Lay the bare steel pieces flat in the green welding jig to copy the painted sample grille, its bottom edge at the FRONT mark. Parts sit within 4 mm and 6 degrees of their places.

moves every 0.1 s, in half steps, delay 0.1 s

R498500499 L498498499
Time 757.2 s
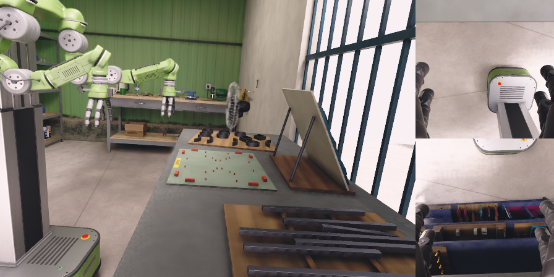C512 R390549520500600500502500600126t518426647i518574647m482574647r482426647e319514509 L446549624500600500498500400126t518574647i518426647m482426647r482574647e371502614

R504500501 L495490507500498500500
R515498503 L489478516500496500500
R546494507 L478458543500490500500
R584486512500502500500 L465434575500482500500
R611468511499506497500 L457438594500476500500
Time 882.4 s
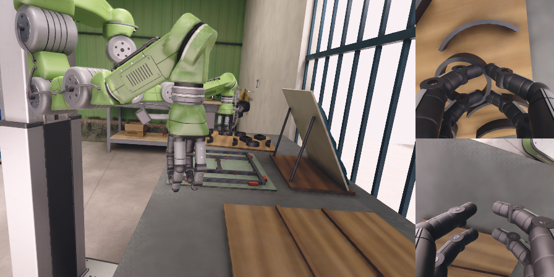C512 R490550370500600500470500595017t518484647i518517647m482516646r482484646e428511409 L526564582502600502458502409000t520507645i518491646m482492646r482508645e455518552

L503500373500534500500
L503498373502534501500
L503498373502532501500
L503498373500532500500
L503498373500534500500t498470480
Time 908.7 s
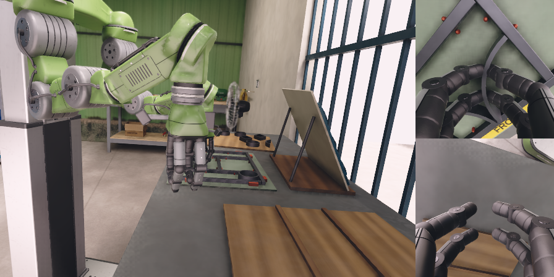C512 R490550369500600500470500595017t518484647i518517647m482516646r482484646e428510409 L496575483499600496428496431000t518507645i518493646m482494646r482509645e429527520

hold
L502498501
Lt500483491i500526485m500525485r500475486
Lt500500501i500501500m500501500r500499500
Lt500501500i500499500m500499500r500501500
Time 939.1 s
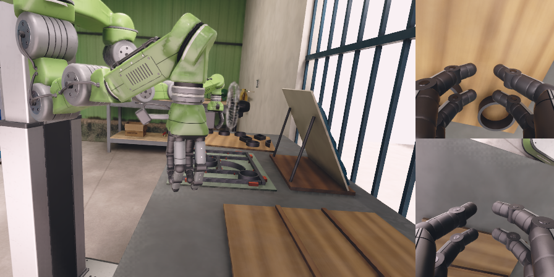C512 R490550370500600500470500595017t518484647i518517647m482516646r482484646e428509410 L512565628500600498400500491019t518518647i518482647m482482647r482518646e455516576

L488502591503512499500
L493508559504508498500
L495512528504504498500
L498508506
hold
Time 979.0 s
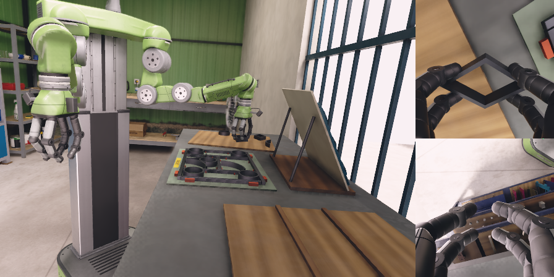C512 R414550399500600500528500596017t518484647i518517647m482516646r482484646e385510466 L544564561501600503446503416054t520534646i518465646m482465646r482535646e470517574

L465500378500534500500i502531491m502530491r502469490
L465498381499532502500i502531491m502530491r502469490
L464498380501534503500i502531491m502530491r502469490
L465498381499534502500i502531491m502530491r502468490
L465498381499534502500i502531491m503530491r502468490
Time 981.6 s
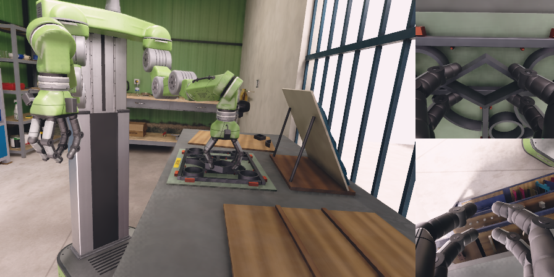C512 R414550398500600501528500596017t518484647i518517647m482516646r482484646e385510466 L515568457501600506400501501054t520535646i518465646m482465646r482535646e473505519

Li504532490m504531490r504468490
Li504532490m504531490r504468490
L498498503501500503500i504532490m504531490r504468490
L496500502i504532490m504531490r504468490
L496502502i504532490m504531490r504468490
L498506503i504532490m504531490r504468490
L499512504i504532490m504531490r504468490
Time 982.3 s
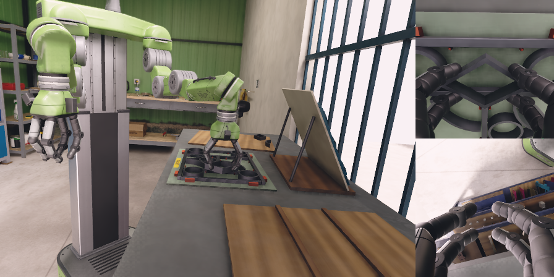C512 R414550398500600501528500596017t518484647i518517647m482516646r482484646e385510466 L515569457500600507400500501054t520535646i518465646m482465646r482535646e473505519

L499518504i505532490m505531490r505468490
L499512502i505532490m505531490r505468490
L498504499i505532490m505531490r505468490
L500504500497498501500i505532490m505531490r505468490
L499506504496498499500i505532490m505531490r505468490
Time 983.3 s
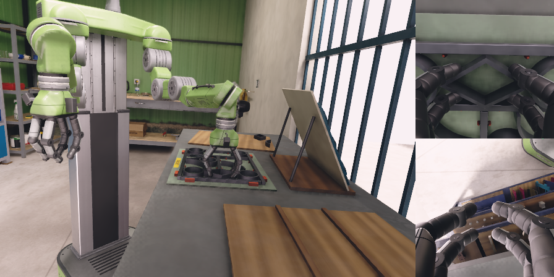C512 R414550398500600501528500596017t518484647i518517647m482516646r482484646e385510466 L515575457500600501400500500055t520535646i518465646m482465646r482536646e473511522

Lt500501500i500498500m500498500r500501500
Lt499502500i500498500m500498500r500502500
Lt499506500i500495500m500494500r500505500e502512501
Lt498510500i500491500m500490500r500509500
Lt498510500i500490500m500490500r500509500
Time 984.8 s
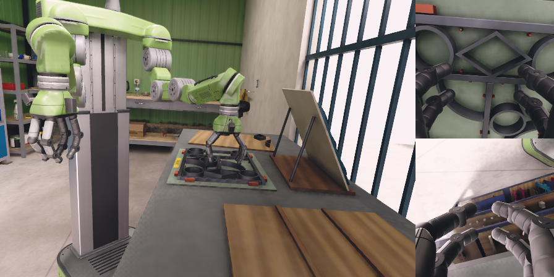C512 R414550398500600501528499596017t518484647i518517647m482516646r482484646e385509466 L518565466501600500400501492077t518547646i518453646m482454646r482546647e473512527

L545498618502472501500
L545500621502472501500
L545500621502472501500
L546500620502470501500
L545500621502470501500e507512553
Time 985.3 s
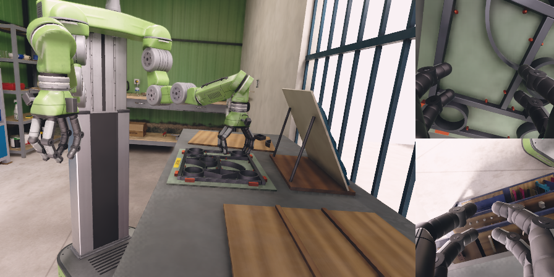C512 R414550399500600501528499596017t518484647i518517647m482516646r482484646e385509466 L531565498500600499406500467078t518547646i518453646m482454646r482547647e473517546

L545500621502472501500
L546500620503472499500
L546500620503470499500
L543500620500470500500
L543500620500472500500
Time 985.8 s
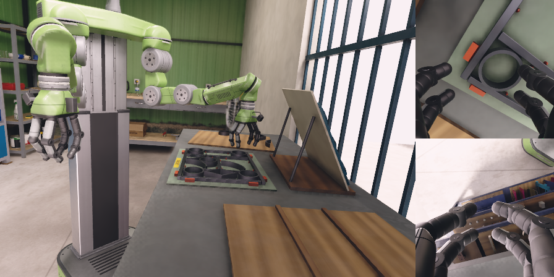C512 R414550399500600501528500596017t518484647i518517647m482516646r482484646e385510466 L544565530500600500419500442078t518547646i518453646m482454646r482547647e475519561

L545500618501472498500
L543500617503472499500
L543498617503472499500
L545498618501472498500
L545500618501470498500
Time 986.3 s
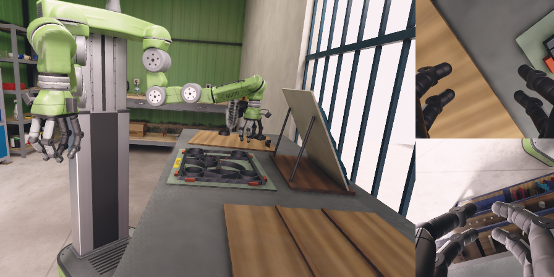C512 R414550399500600500528500596017t518484647i518517647m482516646r482484646e385510466 L556565562500600500437499422078t518547646i518453646m482454646r482547647e480517572

L545498618501470498500
L543498617501472498500
L543498617501472498500
L544498616501472498500
L545498618501472498500
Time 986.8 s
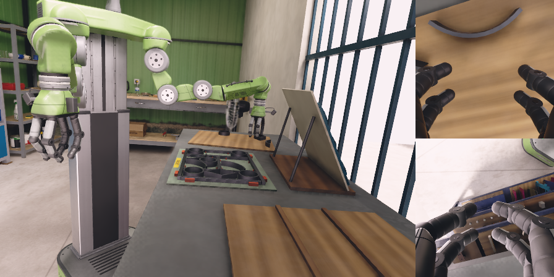C512 R414550399500600500528500596017t518484647i518517647m482516646r482484646e385510466 L569565595499600499461499408078t518547646i518453646m482454646r482547647e492513585

L542498614501472498500
L541500606502474497500
L536502593502478497500
L523508562502486497500
L511510530502492497500
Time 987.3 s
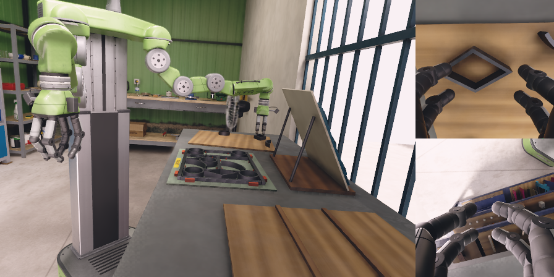C512 R414550399500600500528500596017t518484647i518517647m482516646r482484646e385510466 L579566622498600499483498402078t518547646i518453646m482454646r482547647e506503601

L503508509
L500500500
hold
hold
hold
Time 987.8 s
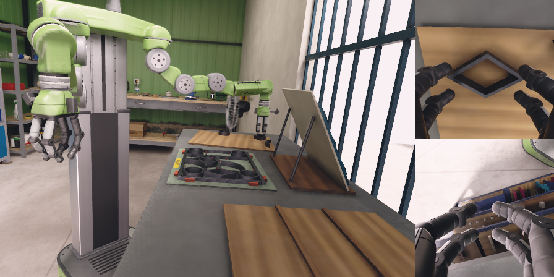C512 R414550399500600500528500596017t518484647i518517647m482516646r482484646e385510466 L581568626500600500486499401078t518547646i518453646m482454646r482547647e508502603

hold
L497498498
L496496495
hold
hold
hold
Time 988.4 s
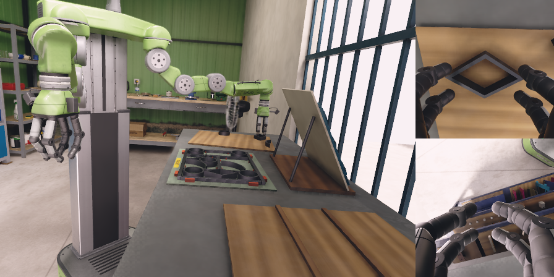C512 R414550399500600500528500596017t518484647i518517647m482516646r482484646e385510466 L581568625500600500486500401078t518547646i518453646m482454646r482547647e507503603

L497504501
L496510499501500498500
L496514499
L496514499
L496516499
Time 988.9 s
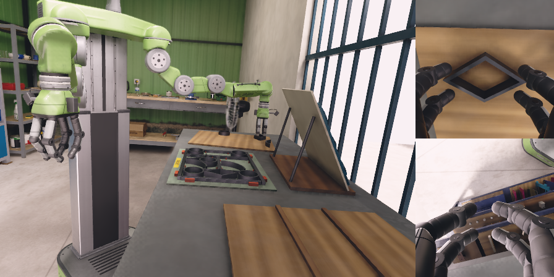C512 R414550399500600500528500596017t518484647i518517647m482516646r482484646e385510466 L581571625500600500486500401078t518547646i518453646m482454646r482547647e507504602

L497516501t500497500i500503500m500503500r500497500
L497510501t500491500i500509500m500509500r500492500
L497502501t500488500i500512500m500512500r500488500
Lt500493500i500507500m500507500r500493500
L498498499t500494499i500511499m500512499r500488499
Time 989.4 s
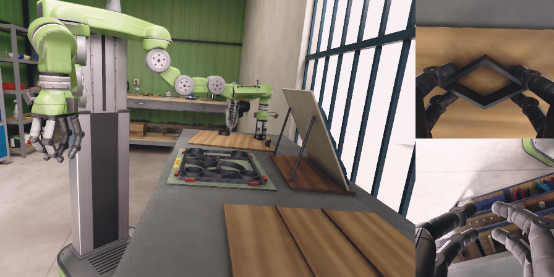C512 R414550399500600500528500596017t518484647i518517647m482516646r482484646e385510466 L581574625500600500486500401061t518538647i518461646m482460647r482541647e507506602

Lt500480495i500530492m500532492r500468492
Lt500467489i500547481m500550480r500450480
Lt500465488i500548479m500550479r500451479
Lt499467489i500546480m500547480r500453480
Lt498471491i500542483m500543483r500456483
L496496499t498474492i500539485m500539485r500460485
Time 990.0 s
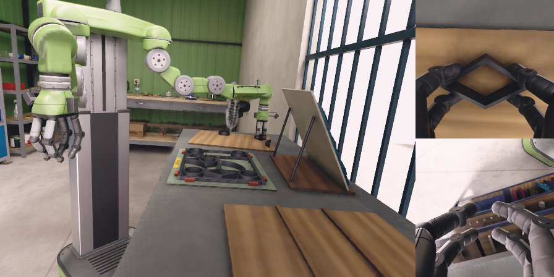C512 R414550399500600500528500596017t518484647i518517647m482516646r482484646e385510466 L581574625500600500486500401052t521534646i518466646m482466646r482535646e507506602

L496490499t498478494i500534489m500534489r500465489
L496480499t498479495i500532490m500532490r500467490
L493462495500502500500r501468490
L486444485500506500500i501531490m501531490r501468490
L475442463498514499500i501531490m501531490r501468490
L457460436497524501500i501531490m501531490r501467490
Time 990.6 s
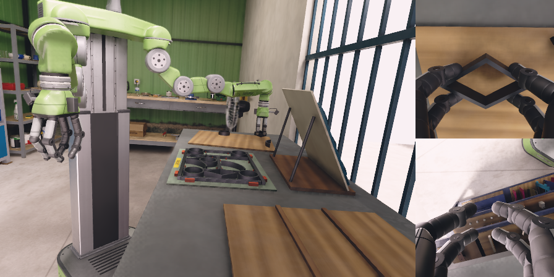C512 R414550399500600500528500596017t518484647i518517647m482516646r482484646e385510466 L581569624500600500485500401053t521535646i518466646m482466646r482536646e505504601

L442478416499534502500
L435492404499538502500
L433498400496540502500i501532490m501532490r501467490
L431500399496542502500i501532490m501532490r501467490
L431500399498542503500i501531490m501532490r501467490
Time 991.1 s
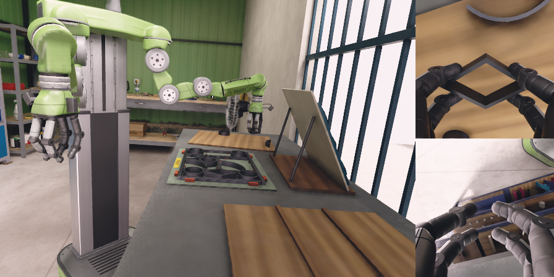C512 R414550399500600500528500596017t518484647i518517647m482516646r482484646e385510466 L566562601502600499455500411053t521535646i518466646m482466646r482536646e489509589

L431498399498542503500i502531490m502531490r502467490
L433498400496542502500t497479494i502531490m502531490r502467490
L431500399497542501500i502531490m502531490r502467490
L431500399497540501500i502531490m502532490r502467490
L433500400496540502500t498478494i502532490m502532489r502467489
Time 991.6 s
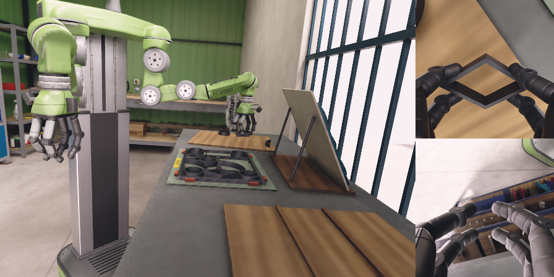C512 R414550399500600500528500596017t518484647i518517647m482516646r482484646e385510466 L547562573502600498424500436053t520535646i518466646m482466646r482536646e471516578

L436500400496542502500i502533490m502533489r502466489
L434500398497542501500i502533490m502533489r502466489
L433500400497540501500i502533489m502533489r502466489
L433500400497542501500i502533489m502533489r502466489
L435500401497540501500i502532489m502533489r502466489
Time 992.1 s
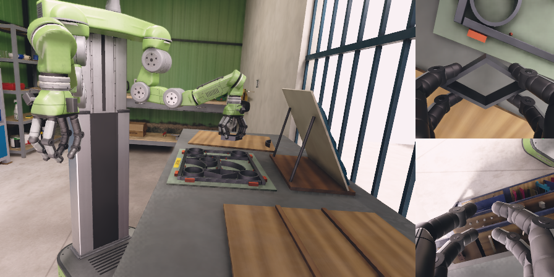C512 R414550399500600500528500596017t518484647i518517647m482516646r482484646e385510466 L530562546502600496405500469053t520535646i518466646m482466646r482536646e459525572

L437500408497538501500i502532490m502533489r503466489
L449508426497530501500i503532490m503533489r503466489
L467522453497520501500i503532490m503533489r503466489
L482528477499512502500i503532489m503533489r503466489
L493522493i503532489m503533489r503466489
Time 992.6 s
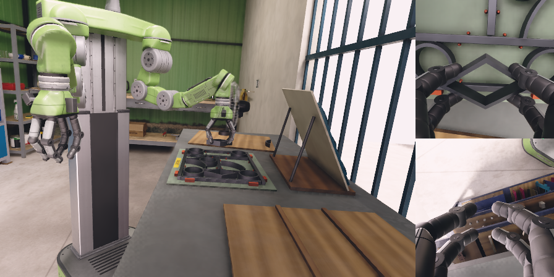C512 R414550398500600500528500596017t518484647i518517647m482516646r482484646e385510466 L515564524501600495400501499053t520535646i518466646m482466646r482535646e454528568

L498514499i503532489m503533489r503466489
L499506502i503532490m503533489r503466489
Li503532490m503533489r503466489
Li503533490m503533489r503466489
Li503533489m503533489r503466489
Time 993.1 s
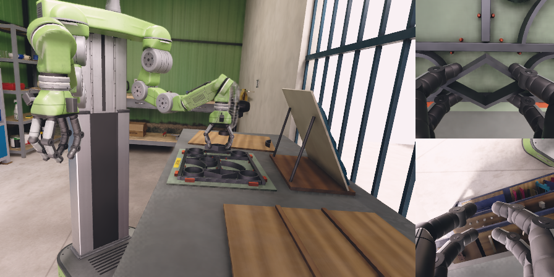C512 R414550399500600500528500596017t518484647i518517647m482516646r482484646e385510466 L514568523500600494400500501053t520535646i518466646m482466646r482535646e454530568

Li503532489m503533489r503466489
Li503532489m503533489r503466489
L499498504i504532490m504533489r504466489
Li504532490m504533489r504466489
Li504532490m504533489r504466489
Li504532489m504533489r504466489
Li504532489m504533489r504466489
Lt497478494i504532490m504533489r504466489
L499502502i504532490m504533489r504466489
L499506502497500501500i504533490m504533489r504466489
L499514502i504533489m504533489r504466489
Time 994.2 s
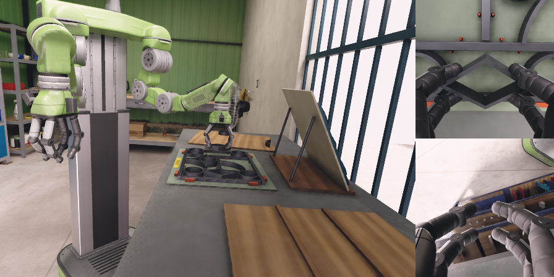C512 R414550398500600500528500596017t518484647i518517647m482516646r482484646e385510466 L515568523500600494400500501053t520535646i518466646m482466646r482536646e454531568

L499520502i504533489m504533489r504466489
L499514504i504533489m504533489r504466489
L500506507i504532490m504533489r504466489
L499504504501500498500i504532490m504533489r504466489
L497508501503500499500i505533490m505533489r505466489
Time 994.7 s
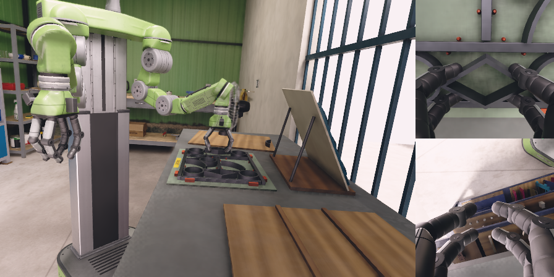C512 R414550398500600500528500596017t518484647i518517647m482516646r482484646e385510466 L515572524500600493400500501053t520535646i518466646m482466646r482536646e453533568

L498508499507500500500i505533489m505533489r505466489
L500508500510500500500t499483496i503525493m503525493r503474493
L498506499507500500500t499494499i501509499m501509499r501491499
L497504501t500501500i500499500m500499500r500501500
Li500499500m500499500r500501500
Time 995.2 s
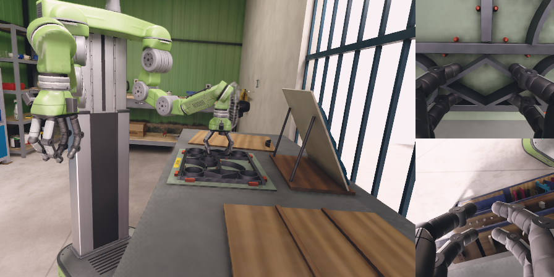C512 R414550398500600500528500596017t518484647i518517647m482516646r482484646e385510466 L515575523500600499400500501054t520535646i518465646m482465646r482536646e454533567

Lt499502500i500499500m500499500r500501500
Lt499502500i500499500m500499500r500502500
L501500503t499506500i500494500m500494500r500505500
Lt499509500i500490500m500490500r500509500
Lt498510500i500490500m500490500r500510500
Li500494500m500494500r500506500
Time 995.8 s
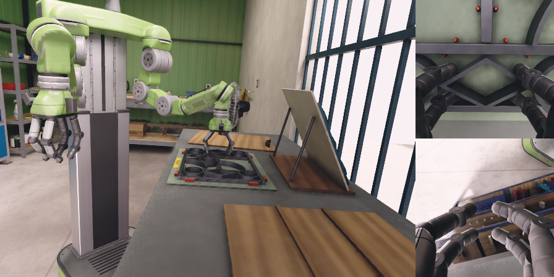C512 R414550398500600500528500596017t518484647i518517647m482516646r482484646e385510466 L515575523500600499400500501068t520542646i518458646m482459646r482542646e454533567

Lt499501500i500499500m500499500r500501500
L499496502t500498500r500498500
L499488502i500502500
L499476502m500501500
L504458508e511482495
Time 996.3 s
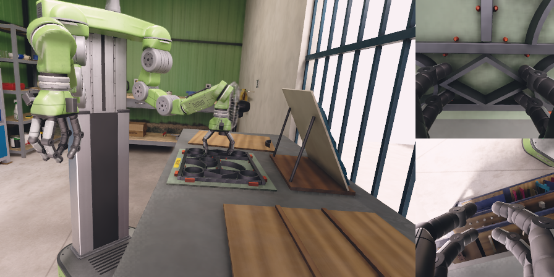C512 R414550398500600500528500596017t518484647i518517647m482516646r482484646e385510466 L515574523500600499400500501077t518547646i518454646m482453646r482546646e454533567

L516448519500502500500t500497500i500503500m500503500r500497500
L540462540500504500500t500492500i500508500m500509500r500491500
L560484561500506500500t500488500i500513500m500512500r500488500
L576494577500508500500t500488500i500512500m500512500r500488500
L585498585500510500500t500489500i500512500m500512500r500488500
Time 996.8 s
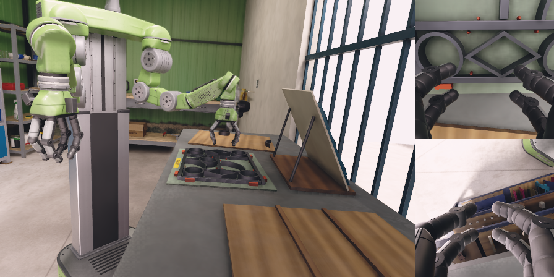C512 R414550398500600500528500596017t518484647i518517647m482516646r482484646e385510466 L521565529500600499400500503067t518542646i518459646m482458646r482541646e459528567

L585500588501510498500t500489500i500512500m500512500r500488500
L585500588501510498500t500489500i500512500m500512500r500488500
L585498588501510498500t500489500i500511500m500512500r500488500
L586498586502510497500t500490500i500510500m500511500r500490500
L585498585501510496500t500492498i500512496m500512496r500487496
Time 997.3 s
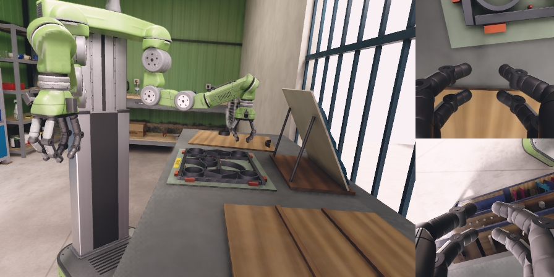C512 R414550399500600500528500596017t518484647i518517647m482516646r482484646e385510466 L547565555499600499401499513028t518522646i518478646m482477646r482522646e476526571

L585498585499510497500t500500501i500501500m500501500r500499500
L585498588501510498500t500499500i500502500m500502500r500497500
L585498585502510497500t500487495i500518493m500518493r500482493
L577500578501508496500t500499500i500499501m500500501r500500501
L565504567501508496500t500494498i500509497m500509497r500491497
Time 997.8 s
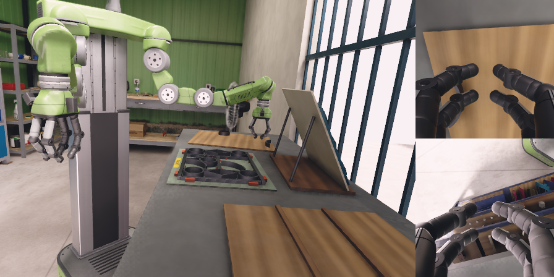C512 R414550399500600500528500596017t518484647i518517647m482516646r482484646e385510466 L571565578498600499403498523011t518514645i518488645m482488645r482512645e497521579

L543508544t500506503i500491504m500492503r500509503
L520512521m500494502
L505508506501502496500i500493503
Lt500502501
Lr500501501
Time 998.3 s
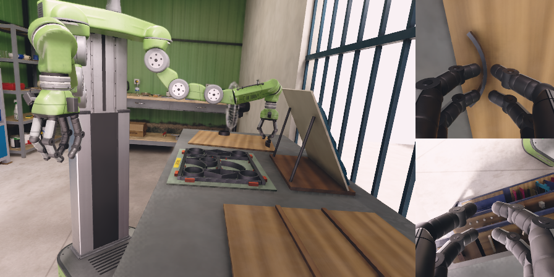C512 R414550399500600500528500596017t518484647i518517647m482516646r482484646e385510466 L582568589499600499404500527012t518514646i518487646m482486646r482514646e506517585

L497498501501500498500
L497500501e498492496
Re501496498 L498506496e499496494
L498512496503500499500
L497516498
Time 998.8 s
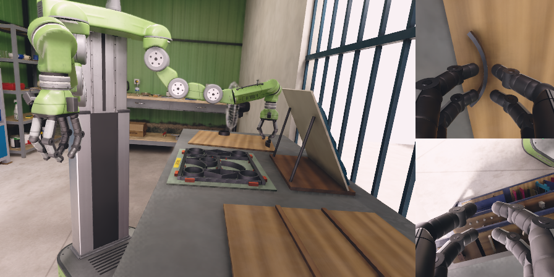C512 R414549399500600500528500596017t518484647i518517647m482516646r482484646e385509466 L582568589500600500404500527014t518515646i518485647m482485646r482515647e505517584

L498514499
L497516501
L497514501t500497500i500503500m500502500r500497500
L497508501t500495500i500505500m500504500r500495500
L498504499i500505500r500495500
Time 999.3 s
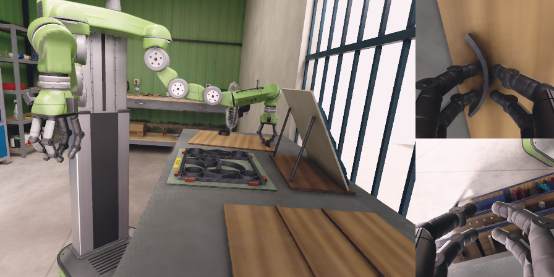C512 R414550399500600500528500596017t518484647i518517647m482516646r482484646e385509466 L582573588500600501404500527013t518515646i518486647m482485646r482514647e505519584

Lt500495500i500505500m500504500r500495500
L496498499t500495500i500505500m500504500r500495500
Lt500501500i500505500m500504500r500494500
Li500501499m500502500r500500499
Lt500486493i500520489m500518491r500481490
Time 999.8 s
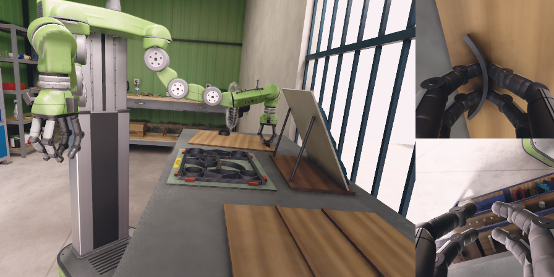C512 R414550399500600500528500596017t518484647i518517647m482516646r482484646e385509466 L582574588500600501404500527003t518509647i518490648m482490647r482509647e505520584

Lt500473484i500536475m500535477r500464475
Lt500465476i500545462m500545463r500454461
L496496499t500467477m500543465r500456463
Lt500468478m500543465
Lr500457464
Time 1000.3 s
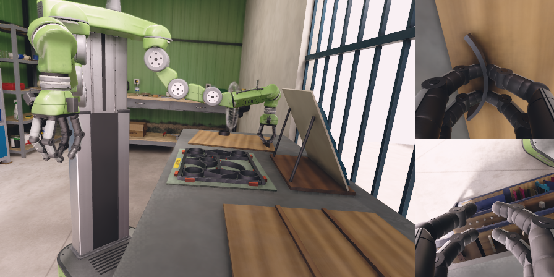C512 R414550399500600500528500596017t518484647i518517647m482516646r482484646e385509466 L582574588500600501404500527000t519507645i518493646m482492645r482506645e505520584

hold
hold
L497484501
L495470497498502499500
L488458489500512500500
L479452481500526500500
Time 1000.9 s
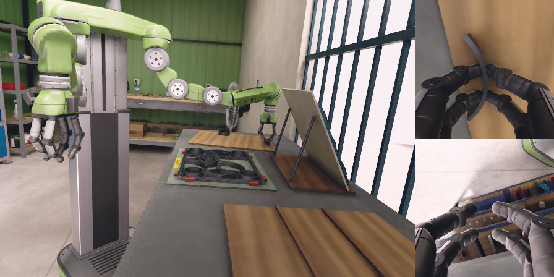C512 R414550399500600500528500596017t518484647i518517647m482516646r482484646e385509466 L581571588501600500404500527000t519507645i518493646m482492645r482506645e504519584

L466466464500546500500
L455486452500562500500
L452498447501570503500
L451500444501574503500
L451500444501576503500e465514476
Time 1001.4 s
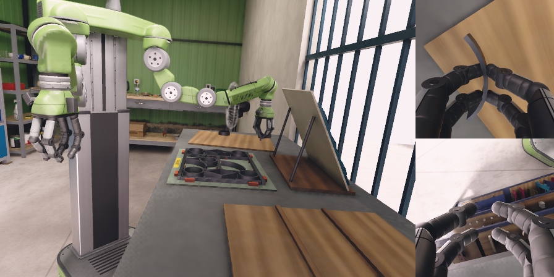C512 R414550399500600500528500596017t518484647i518517647m482516646r482484646e385509466 L572565578501600501426500567000t519507645i518493646m482492645r482506645e497522579

L452498443501576503500
L452498443501574503500
L454500444499574502500
L456498440499574502500
L457500439501574503500
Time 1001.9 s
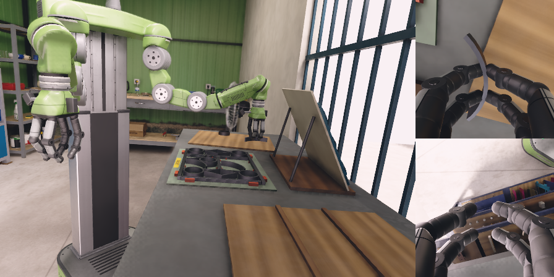C512 R414550399500600500528500596017t518484647i518517647m482516646r482484646e385509467 L560565562501600501488500599000t519507645i518493646m482492645r482506645e487527572

L460500438501574503500
L462498439499574502500
L463498438499574502500
L464500436499574502500
L467498436499574502500
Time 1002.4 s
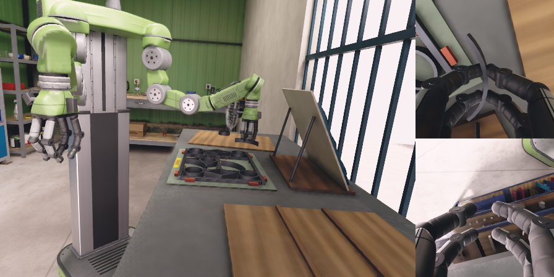C512 R414550399500600500528500596017t518484647i518517647m482516646r482484646e385509467 L550565547501600500549499587000t519507645i518493646m482492645r482506645e480530566

L468498437500572500500
L469498435500572500500
L471498436499572502500
L474498436499572502500
L473498433500574500500
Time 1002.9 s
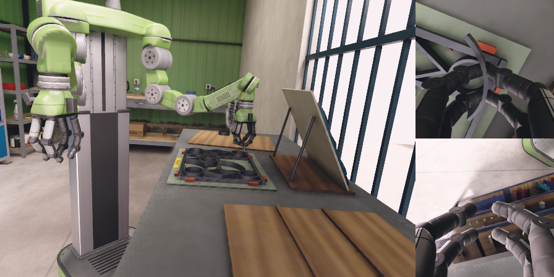C512 R414550399500600500528500596017t518484647i518517647m482516646r482484646e385509467 L541565527500600500596500527000t519507645i518493646m482492645r482506645e477530559

L475498434500574500500
L477498435499572502500
L476498432499572502500
L478498434498570499500
L482502441498562499500
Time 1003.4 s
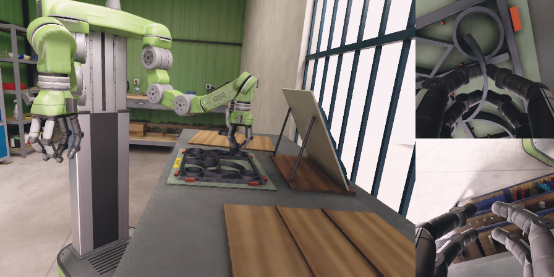C512 R414550399500600500528500596017t518484647i518517647m482516646r482484646e385509467 L534565508500600501591501458000t519507645i518493646m482492645r482506645e476530550

L484506453499552502500
L488512472499532502500
L495514489498514499500
L497508501
L499500502
